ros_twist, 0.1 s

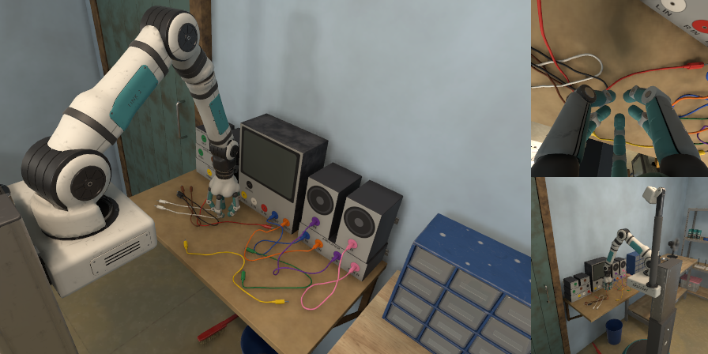R 530 96 78, 0 0 -100, -47 -88 0, 29, tips 0 -23 146, 22 -7 146, 13 18 147, -13 18 146, -21 -7 146. Base. Camera -96 -623 853, 63 55 -55, 69 -72 7

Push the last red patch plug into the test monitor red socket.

twist: {linear: {x: -0.005, y: 0.004, z: -0.018}, angular: {x: -0.01, y: 0.00, z: -0.15}}
gripper: {position: 0.030}
thumb: {thumb_x: 0.000, thumb_y: 0.000, thumb_z: 0.000}
index: {index_x: 0.000, index_y: 0.000, index_z: 0.000}
middle: {middle_x: 0.000, middle_y: 0.000, middle_z: 0.000}
ring: {ring_x: 0.000, ring_y: 0.000, ring_z: 0.000}
little: {little_x: 0.000, little_y: 0.000, little_z: 0.000}
cmd_vel: {linear: {x: 0.000, y: 0.000}, angular: {z: 0.00}}
